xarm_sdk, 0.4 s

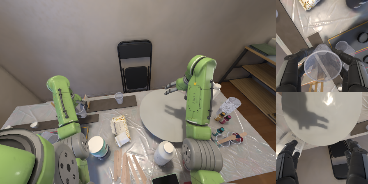R 553 -170 304, 34 2 -94, 0 100 2, 126, tips 18 -74 147, 18 74 147, -18 74 147, -18 -74 147. L 413 436 171, 1 0 -100, -98 18 -1, 41, tips 18 31 146, 18 -27 146, -18 -26 146, -18 28 147. Base. Camera 110 12 776, 65 9 -75, 14 -99 0
right.set_servo_cartesian([552.8, -170.1, 303.7, 178.9, 19.9, 179.8])
right.set_gripper_position(850)
right.move_thumb(18.4, -73.8, 146.7)
right.move_index(18.4, 73.7, 146.7)
right.move_middle(-18.4, 73.7, 146.7)
right.move_ring(-18.4, -73.7, 146.7)
left.set_servo_cartesian([413.3, 435.7, 170.9, -179.3, 0.0, -100.2])
left.set_gripper_position(279)
left.move_thumb(18.4, 30.5, 146.0)
left.move_index(18.4, -26.8, 146.1)
left.move_middle(-18.4, -26.3, 146.2)
left.move_ring(-18.4, 27.9, 146.7)
base.move(0.0, 0.0, 0.0)

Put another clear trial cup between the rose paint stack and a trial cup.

right.set_servo_cartesian([553.0, -170.0, 303.7, 179.0, 20.0, 179.8])
left.set_servo_cartesian([318.5, 488.1, 169.9, -180.0, 0.0, -105.8])
left.set_gripper_position(181)
left.move_thumb(18.4, 27.8, 145.5)
left.move_index(18.4, -20.7, 144.7)
left.move_middle(-18.4, -20.0, 144.7)
left.move_ring(-18.4, 20.5, 144.6)
base.move(-0.1, 0.2, 0.0)
